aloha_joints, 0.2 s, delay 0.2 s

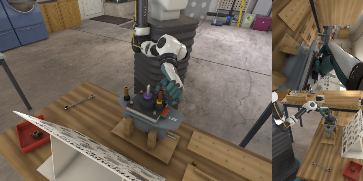R joints 1 4 107 -27 -60 -24, 465 -357 198, 16 -70 -70, 97 22 0, 6, tips 17 31 105, 18 62 107, 6 43 71, -10 40 63, -21 39 56. Torso joints 450. Base. Camera 781 -631 562, -70 38 -61, 47 88 1
[0.017, 0.066, 1.863, -0.465, -1.043, -0.422, 0.07, 0.017, 0.031, 0.105, 0.018, 0.062, 0.107, 0.006, 0.043, 0.071, -0.010, 0.040, 0.063, -0.021, 0.039, 0.056, 0.450, 0.000, 0.000, 0.000]

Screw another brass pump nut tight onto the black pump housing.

[-0.071, 0.227, 1.978, -0.092, -0.960, -0.667, 0.00, 0.017, 0.035, 0.107, 0.018, 0.058, 0.108, 0.006, 0.043, 0.075, -0.010, 0.041, 0.066, -0.021, 0.039, 0.060, 0.450, 0.000, 0.000, 0.000]
